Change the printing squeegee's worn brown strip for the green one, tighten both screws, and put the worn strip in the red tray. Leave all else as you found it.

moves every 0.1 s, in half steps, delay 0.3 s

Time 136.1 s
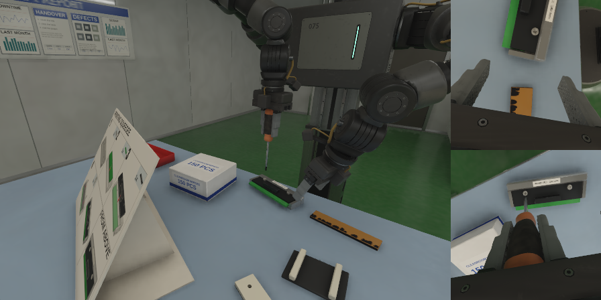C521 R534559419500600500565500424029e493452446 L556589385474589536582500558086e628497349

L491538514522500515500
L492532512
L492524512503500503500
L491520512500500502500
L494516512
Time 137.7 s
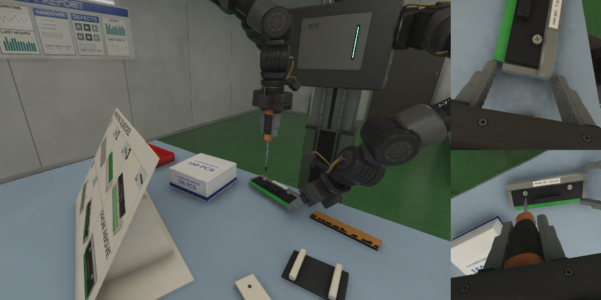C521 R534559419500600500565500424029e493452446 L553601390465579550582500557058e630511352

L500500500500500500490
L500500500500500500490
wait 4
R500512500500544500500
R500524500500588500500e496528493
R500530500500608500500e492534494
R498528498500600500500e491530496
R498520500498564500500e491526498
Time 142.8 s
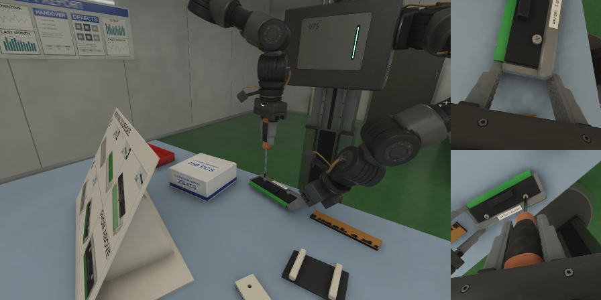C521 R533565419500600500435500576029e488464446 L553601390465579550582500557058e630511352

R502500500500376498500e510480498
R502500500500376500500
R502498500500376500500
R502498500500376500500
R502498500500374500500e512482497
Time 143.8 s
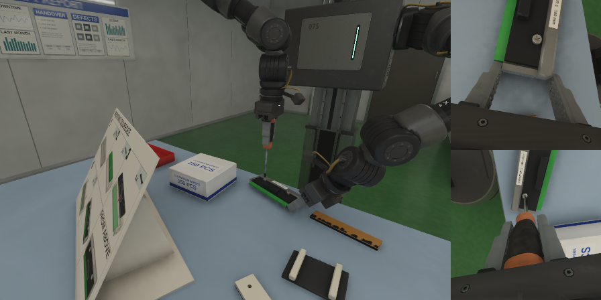C521 R534565419500600500480500402029e494456444 L553601390465579550582500557058e630511352

R498498502500470500500
hold
R500500500
R502500500500500500500
hold
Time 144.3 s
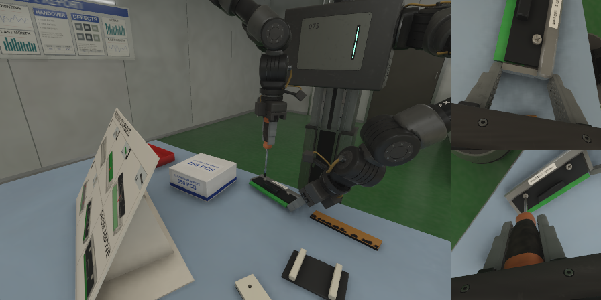C521 R534565419500600500524500403029e495454444 L553601390465579550582500557058e630511352

R502502500
R502508500
R500516500
R500516500500522500500
R500510500500562500500e494510499
R500506498500598500500e492514500
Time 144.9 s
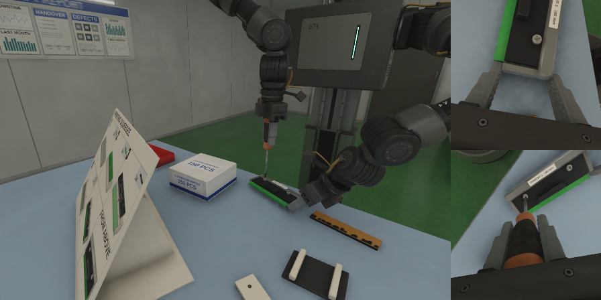C521 R535566419500600500524500403029e495456443 L553601390465579550582500557058e630511352

R498506498500616500500
R498506498500624500500
R498506500498626498500e485522506
R498506500498626500500
R498506500500626500500
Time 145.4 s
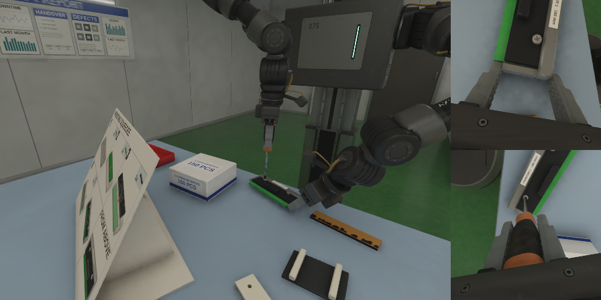C521 R534567418500600501445500416029e493459443 L553601390465579550582500557058e630511352

R498506500500626498500
R496506501500624498500e487524505
R498506502500626498500
R498506502500626500500
R500506502500626500500e492520502
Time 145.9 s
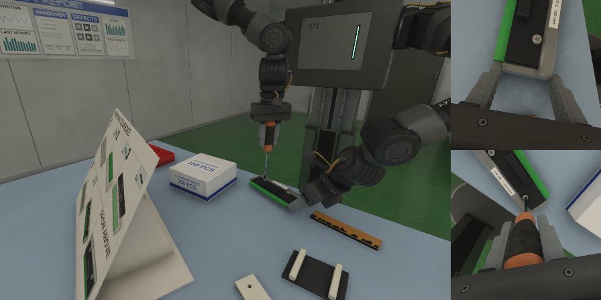C521 R534567419500600500400500501029e490464445 L553601390465579550582500557058e630511352

R498506502500626498500
R500506502500626498500
R500506502500626498500e493522504
R502506502500624500500
R502506502498626500500
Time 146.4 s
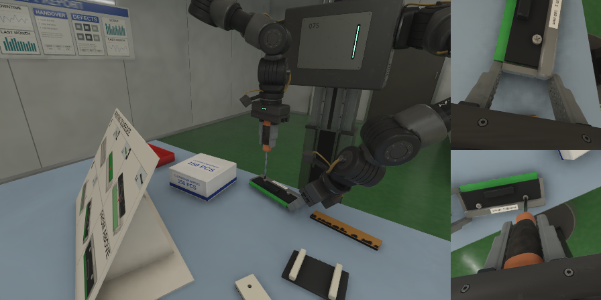C521 R533567419500600500468500595029e487469446 L553601390465579550582500557058e630511352

R502506502498626500500
R500506502498626498500e489520507
R500506500500626498500
R502506500500626498500e500502500
R502500500500600500500e505484497
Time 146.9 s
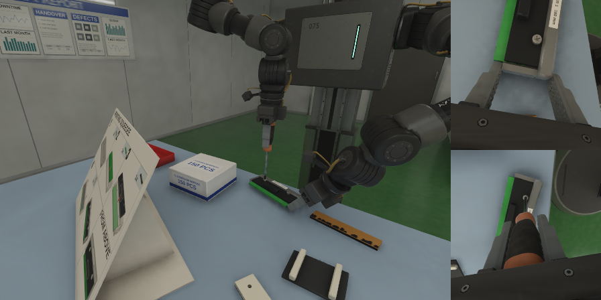C521 R534567420499600500562500578029e486473446 L553601390465579550582500557058e630511352

R502490500498552500500
R500484500500494500500
R498486500500438498500
R496496501500402500500e500480502
R498500500500384500500
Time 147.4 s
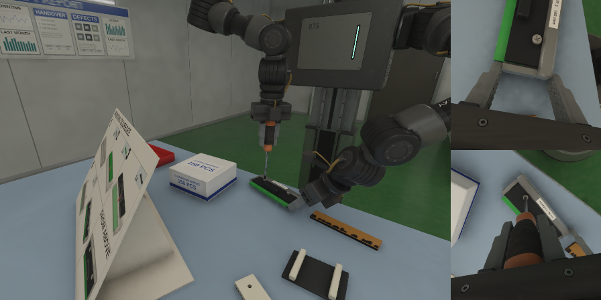C521 R534566420500600500599500513029e486470446 L553601390465579550582500557058e630511352

R498498498500378500500
R500498498500376500500
R498500498500376500500
R498500500500376500500
R500498498498376500500
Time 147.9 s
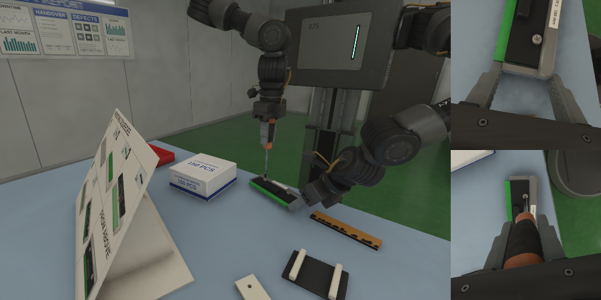C521 R534565419500600500550500587029e487467446 L553601390465579550582500557058e630511352

R502498498498376500500
R500500498500376500500e511486495
R500500498500378500500
R502498498500376500500
R502498500500374500500e510478498
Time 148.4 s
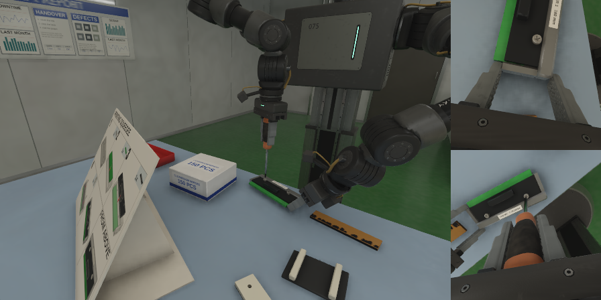C521 R534565419500600500444500583029e489464445 L553601390465579550582500557058e630511352

R502500500500374500500
R504500499500378500500
R502498500500378500500e512482497
R502498500500376500500
R502498502500374500500
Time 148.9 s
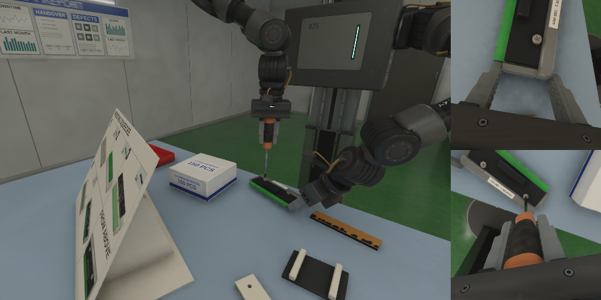C521 R534565419500600500401500485029e492460444 L553601390465579550582500557058e630511352

R502498502500376500500e514480497
R501500504500376500500
R501500504500374500500
R500500502502402500500
R500498500502450500500
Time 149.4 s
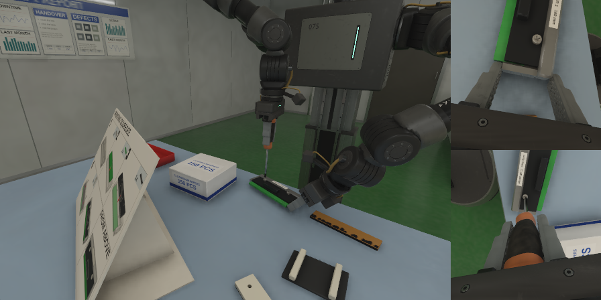C521 R534565419500600500469500405029e495455444 L553601390465579550582500557058e630511352

hold
hold
hold
R500512500
R500522502500506500500e501512494
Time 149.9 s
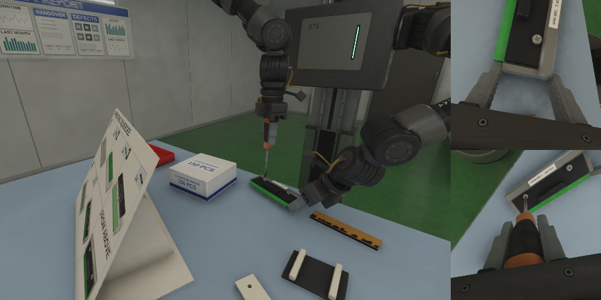C521 R535565419500600500524500403029e496454443 L553601390465579550582500557058e630511352

R500518500500540500500e499516494
R498506500500582500500e494516499
R498506498500610500500
R498506498500622500500
R498506498500624500500e486522503
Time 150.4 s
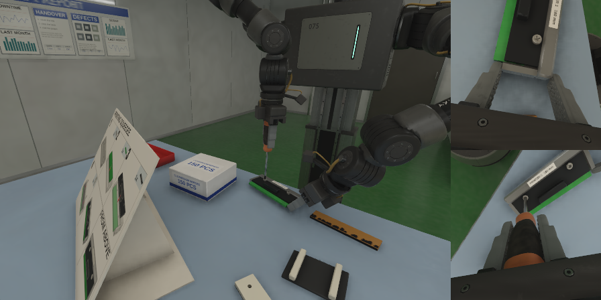C521 R535567419500600500496500400029e495456443 L553601390465579550582500557058e630511352

R496506501500624500500
R496506501500628500500
R496506501500626500500e488522503
R496506501500626500500
R498506502500626500500
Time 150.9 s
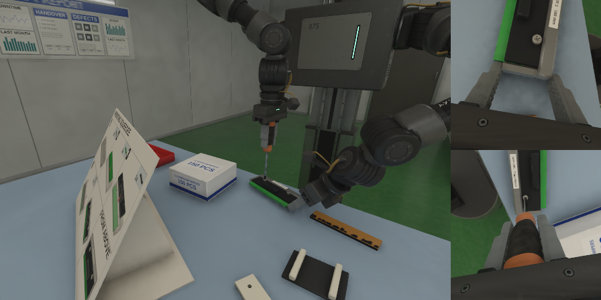C521 R534567418500600500415500448029e492461444 L553601390465579550582500557058e630511352

R498506502500626500500e490524502
R498506502500626500500
R498506502500626500500e487520505
R499506504500626500500
R499506504500626498500e493520504
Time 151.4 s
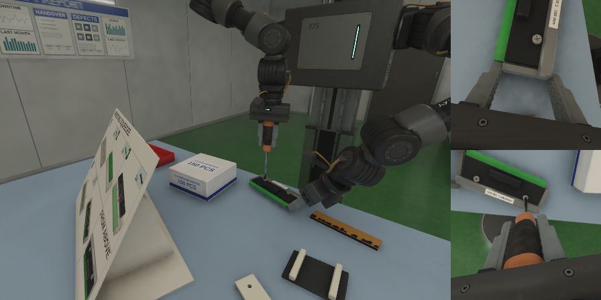C521 R533567419500600500416500554029e489466445 L553601390465579550582500557058e630511352

R500506502500626500500
R500506502500626500500
R502506502500626500500
R502506502500626500500e494520501
R502506502500626500500
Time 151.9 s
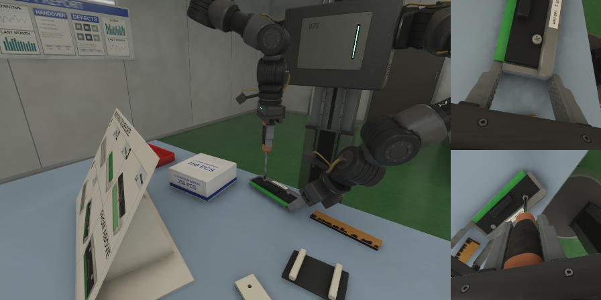C521 R533567420500600500522500597029e487470446 L553601390465579550582500557058e630511352

R502506502498626498500
R500504500498618498500e491518506
R500496500500576498500
R500486500500524500500
R500484500500464500500
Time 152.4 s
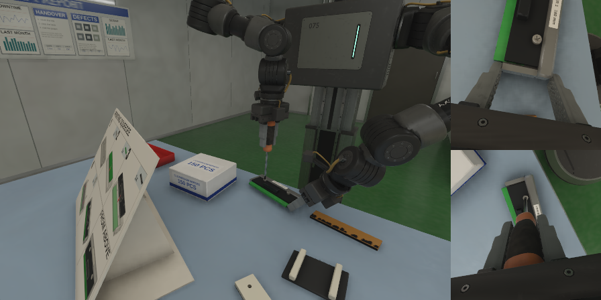C521 R534567420500600500594501534029e485474446 L553601390465579550582500557058e630511352

R498492500500418500500
R498498500500392500500e504484499
R496500499500380500500
R498498498500376500500
R498500498500376500500e504482499
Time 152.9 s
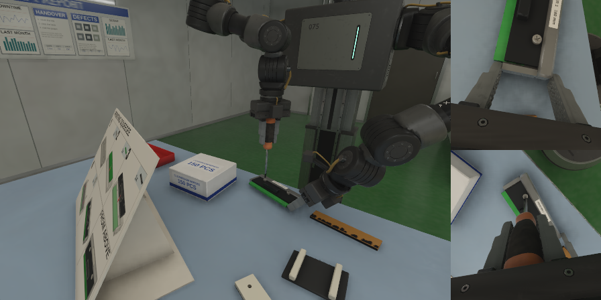C521 R534565420500600500588500548029e485471447 L553601390465579550582500557058e630511352

R500500498500376500500
R500498498498376500500
R500498498498374500500e506482499
R500498498500376500500
R500500498500376500500
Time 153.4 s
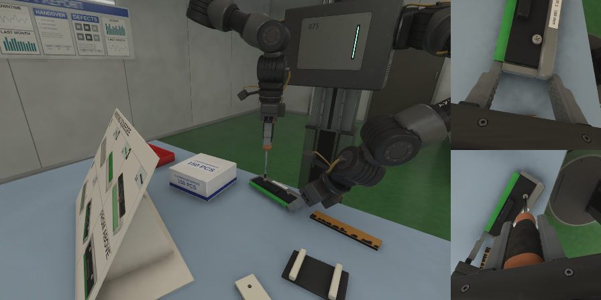C521 R533565419500600500485500599029e487467446 L553601390465579550582500557058e630511352

R502498498500376500500e513480495
R502498498500376500500
R502498500500374500500
R502500500500376500500
R502500500500376500500e513480495
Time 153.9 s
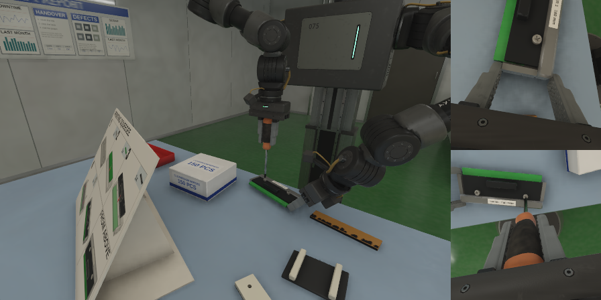C521 R533565419500600500409500541029e489463445 L553601390465579550582500557058e630511352

R502500500500376500500
R502498500500376500500
R502498502500374500500
R503498503500376498500e512480499
R503500503500376500500
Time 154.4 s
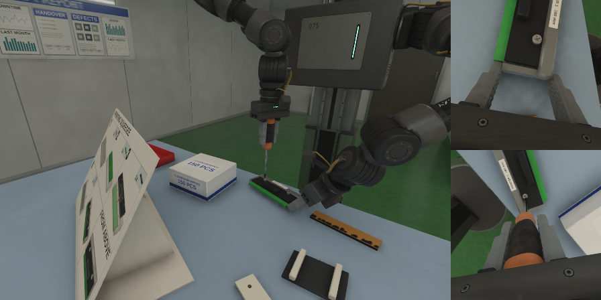C521 R534565418500600500431500428029e492459444 L553601390465579550582500557058e630511352

R502498502500382500500
R500498502500424500500
hold
R500500500500496500500
R500500500
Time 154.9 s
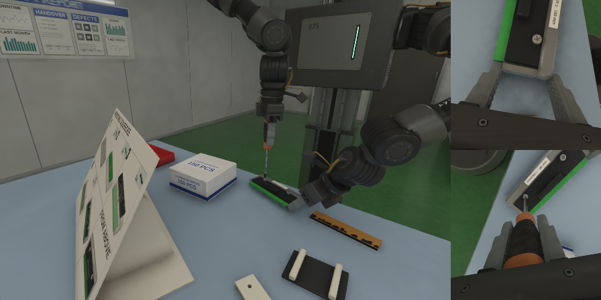C521 R535565419500600500522500403029e495455444 L553601390465579550582500557058e630511352

hold
R500506500
R500516500500498500500
R500520500500522500500
R500512500500564500500
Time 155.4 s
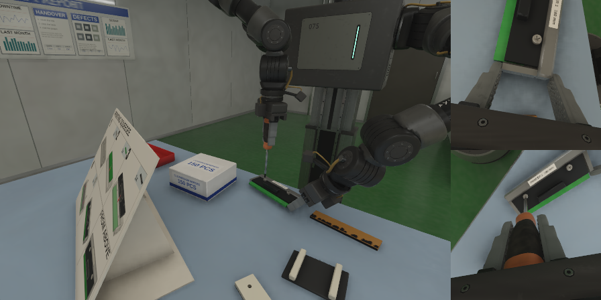C521 R534566419500600500524500403029e495455443 L553601390465579550582500557058e630511352

R500506500500598500500e494518499
R500506498500616498500
R498506498500622498500
R498506498500624498500e485520506
R498506500500626498500
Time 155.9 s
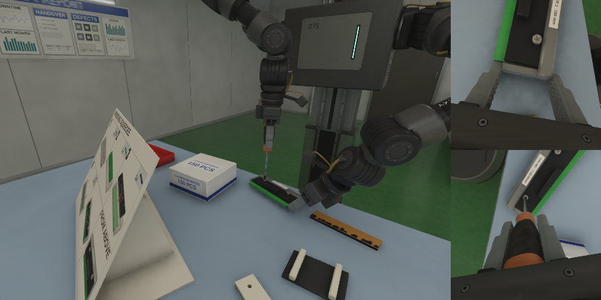C521 R534567419499600500465500406029e494459443 L553601390465579550582500557058e630511352

R498506500500626500500
R498506500500626500500
R496506501500624500500e485518506
R497506503500624498500
R498506502498626500500
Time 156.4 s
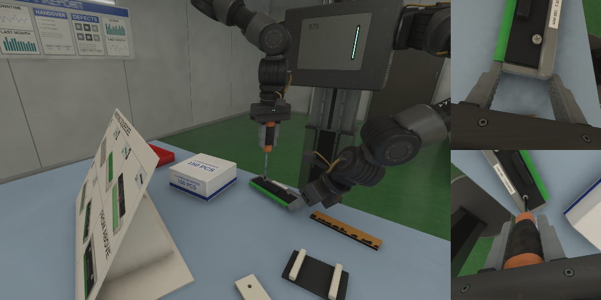C521 R534567419500600500400500501029e490464444 L553601390465579550582500557058e630511352

R498506502500626500500
R498506502500626500500e489518505
R499506504500626500500
R501506504500626500500
R501506504500626500500e494520501
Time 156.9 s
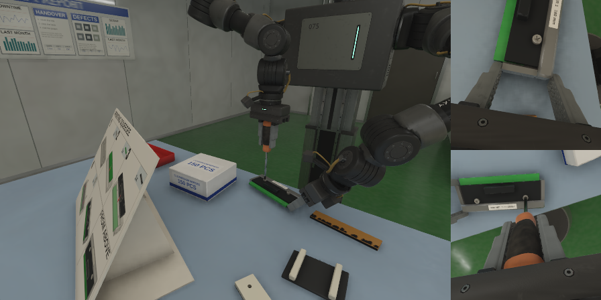C521 R533567419500600500447500585029e487468446 L553601390465579550582500557058e630511352

R501506504500626500500
R502506502500626500500
R502506502500626500500e492520502
R502506502500626498500e500510500
R502506502500626498500e502494500
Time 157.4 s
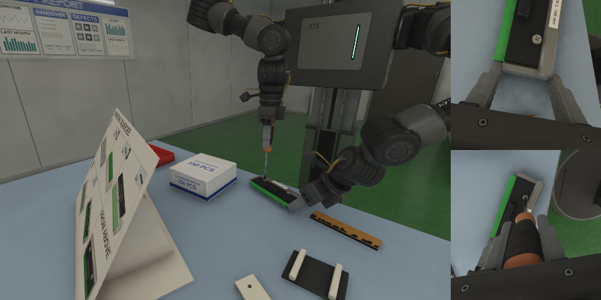C521 R534567420500600500553500585029e486473446 L553601390465579550582500557058e630511352

R502500500500598498500
R500490500500552500500
R500484500500494500500
R498488502500438500500e500480502
R498496502500402500500e500478502
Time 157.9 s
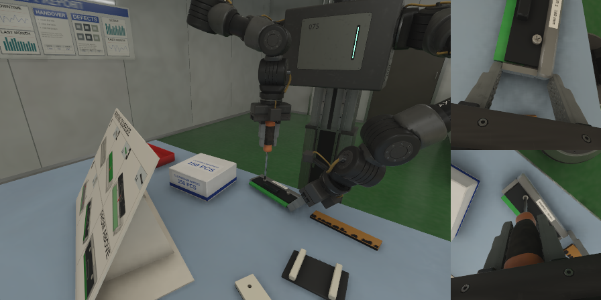C521 R534567420500600500599500512029e486472446 L553601390465579550582500557058e630511352

R496498501500384500500
R498500498500380500500
R498498498500378500500
R498498498500376500500
R498498498500376500500
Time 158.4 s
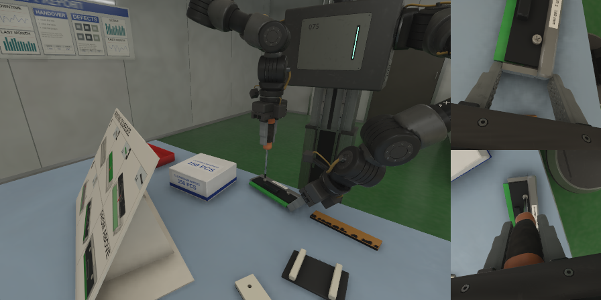C521 R534566420500600500558500581029e487468446 L553601390465579550582500557058e630511352

R499500496500378500500
R499500496500376500500
R500500498498374500500e511484495
R502498498498376500500
R502498500500376500500
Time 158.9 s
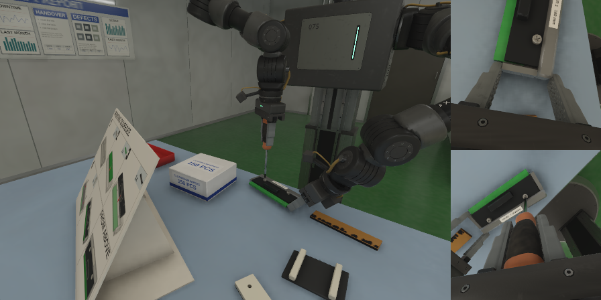C521 R533565419500600500444500583029e488465446 L553601390465579550582500557058e630511352

R502500500500376500500e513484495
R502500498500376500500
R504498499500376500500
R504498499500376500500e510480498
R502498500500374498500
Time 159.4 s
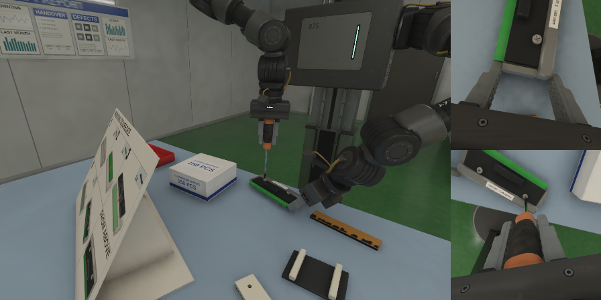C521 R534565419500600500400500497029e491461445 L553601390465579550582500557058e630511352

R502500502500376500500
R503500503500376500500e517482494
R503498503500376500500
R500498502500376500500
R500500502500402500500
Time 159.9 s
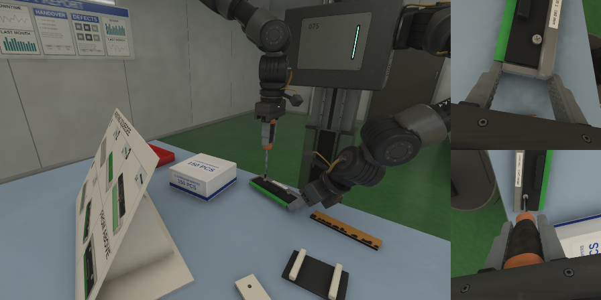C521 R534566419500600500459500409029e494457444 L553601390465579550582500557058e630511352

R500500502500448500500
hold
R500498500
hold
R500500500
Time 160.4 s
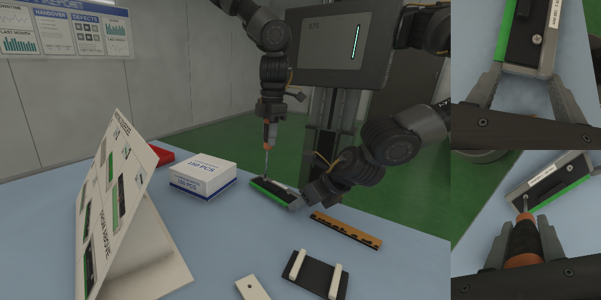C521 R535565419500600500525500403029e496454443 L553601390465579550582500557058e630511352

R500512500
R498520500500506500500
R498516498500542500500e499516496
R500506498500582500500e496512499
R500506498500608500500
R498506498500620500500
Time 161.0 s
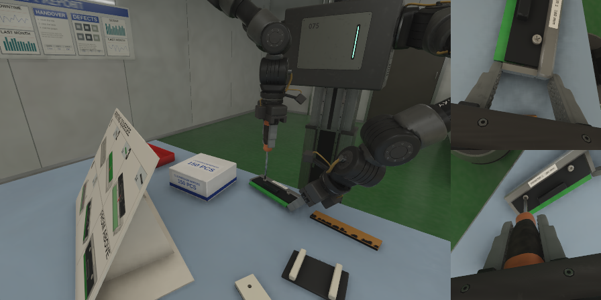C521 R534568419500600500513500401029e495456443 L553601390465579550582500557058e630511352

R498506498500624500500
R496506499498626500500e485518506
R496506501498626500500
R496506501500626500500
R496506501500626500500
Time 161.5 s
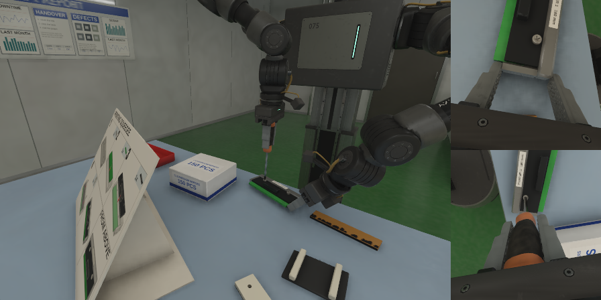C521 R534568418500600501429500430029e492461443 L553601390465579550582500557058e630511352

R496506501500626500500e490520502
R497506503500626500500
R497506503500626500500
R498506502500626500500e489522505
R498506502500626500500
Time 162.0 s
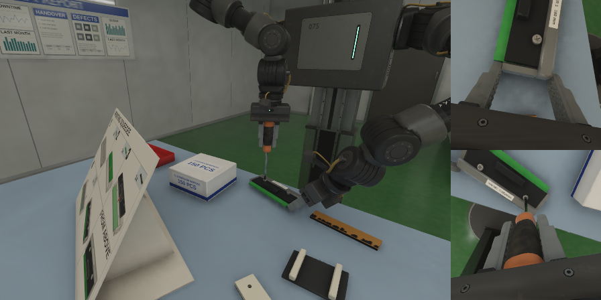C521 R533568419500600500406500533029e489465445 L553601390465579550582500557058e630511352

R501506504500628500500
R501506504500626500500e496520501
R500506502500626500500
R500506502500624500500
R500506502500626500500
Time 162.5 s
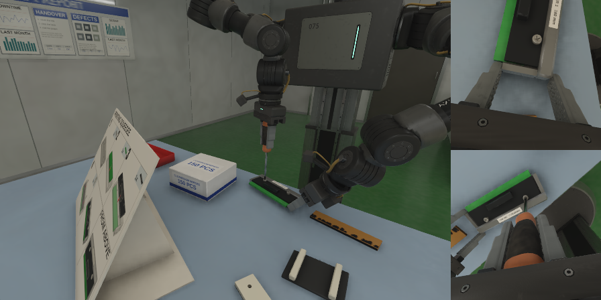C521 R533568419500600500489500599029e487470446 L553601390465579550582500557058e630511352

R500506502500628500500e496516501
R502506502500626500500
R502504502500616500500
R500494500500576500500e497500503
R498486500500524498500e501474504
